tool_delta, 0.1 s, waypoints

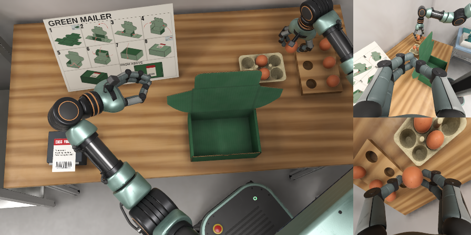R 412 1197 629, 0 100 0, -82 0 57, 36, tips 0 -27 145, 12 28 147, -12 25 146. L -84 929 378, 76 41 51, 56 0 -83, 0, tips 0 4 145, 12 -5 146, -12 -4 146. Base. Camera 1322, 0 96 29, 100 0 0

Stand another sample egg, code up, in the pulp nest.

R548524500500501495486t500505498i500494499m500498500 L500501500500499498500t500499500i500500499m500501500 B500500500
